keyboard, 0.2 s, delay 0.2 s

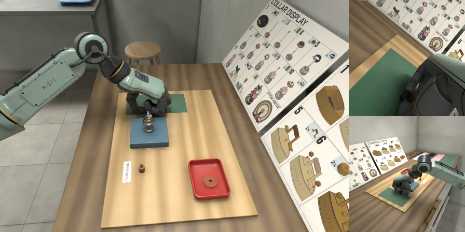R -58 470 564, 5 100 1, 99 -5 9, 10, tips 22 34 128, 24 74 131, 8 52 90, -13 49 80. Camera 480, 2 65 76, 100 -3 0

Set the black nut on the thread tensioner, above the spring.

> r3 x10 thumb 0 3 0 index 1 -3 0 middle 0 0 -4 ring 0 0 -3
